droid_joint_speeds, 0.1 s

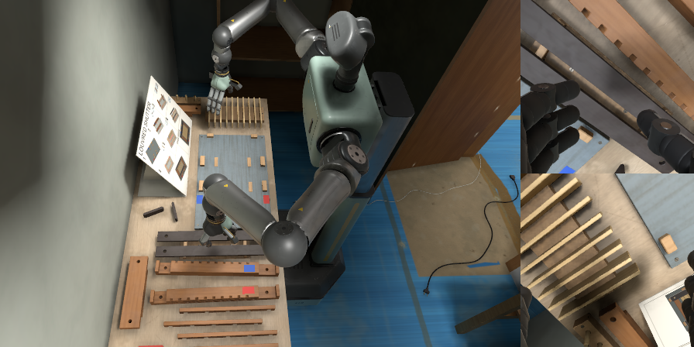R joints 114 69 -121 121 -78 3 80, 420 -365 155, -1 0 -100, 50 87 0, 126, tips 0 -75 145, 23 74 147, 0 74 147, -23 74 147. L joints 114 56 -127 122 -68 4 9, 429 290 139, -2 -2 -100, 81 59 -3, 48, tips 0 35 145, 23 -31 147, 0 -31 147, -23 -31 147. Torso joints 770. Base. Camera 414 855 1289, -10 -58 -81, -99 5 9

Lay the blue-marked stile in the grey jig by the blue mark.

[0.00, 0.00, 0.00, 0.00, 0.00, 0.00, 0.00, 0.00, 0.000, 0.000, 0.000, 0.000, 0.000, 0.000, 0.000, 0.000, 0.000, 0.000, 0.000, 0.000, -0.19, 0.20, 0.00, -0.18, 0.04, -0.12, 0.76, 0.62, 0.000, 0.000, 0.000, 0.000, 0.000, 0.000, 0.000, 0.000, 0.000, 0.000, 0.000, 0.000, 0.000, 0.000, 0.000, 0.00]
